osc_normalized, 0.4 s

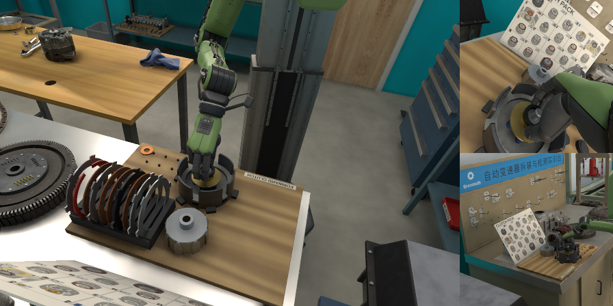R 398 -267 89, 4 -1 -100, 95 -31 4, 39, tips 15 19 124, 24 73 125, 6 73 126, -10 40 63. Base. Camera 929 -241 617, -75 4 -66, 0 100 7

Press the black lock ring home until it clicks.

[0.000, -0.002, 0.049, 0.001, 0.002, -0.005, 0.51, 0.002, 0.035, -0.011, -0.001, -0.015, 0.000, 0.000, -0.015, -0.002, 0.000, 0.005, -0.013, 0.000, 0.000, 0.000]
